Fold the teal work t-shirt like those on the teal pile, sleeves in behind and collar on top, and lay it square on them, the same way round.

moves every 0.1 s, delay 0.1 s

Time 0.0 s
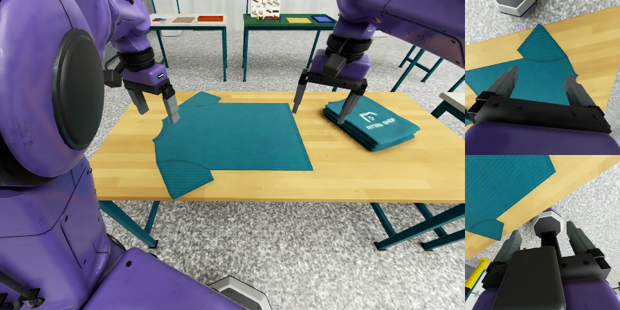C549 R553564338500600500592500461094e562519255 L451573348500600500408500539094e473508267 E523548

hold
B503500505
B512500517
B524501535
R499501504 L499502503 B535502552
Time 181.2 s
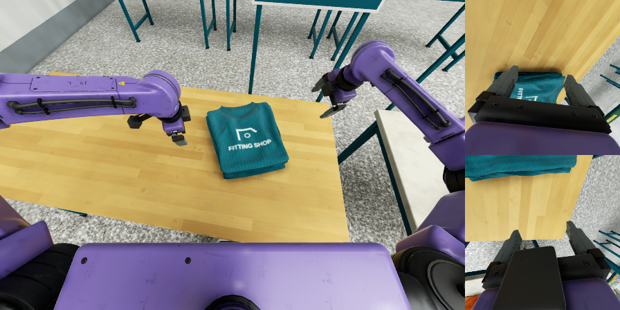C560 R581615369492594533478466591094e623579278 L458615339491594533478466591094e392541282 E500560

hold
hold
hold
hold
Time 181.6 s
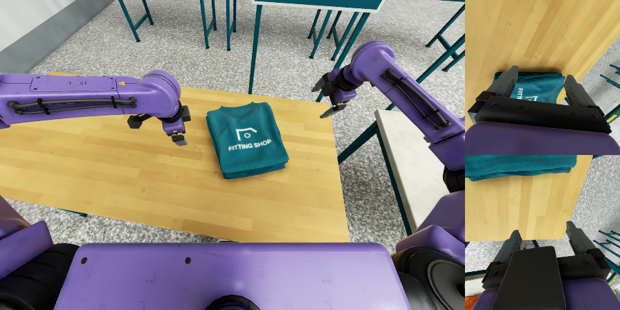C560 R581615369492594533478466591094e623579277 L458615339491594533478466591094e392541282 E500560

hold
hold
hold
hold
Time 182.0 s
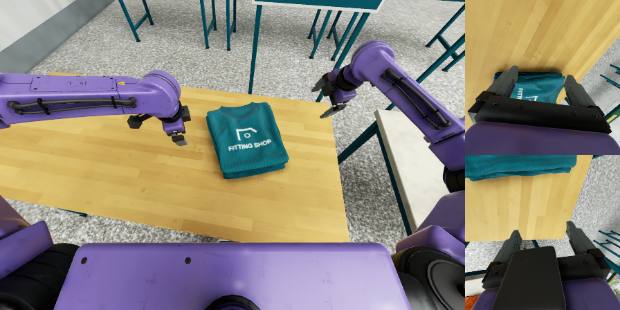C560 R581615369492594533478466591094e623579277 L458615339491594533478466591094e392541282 E500560

done
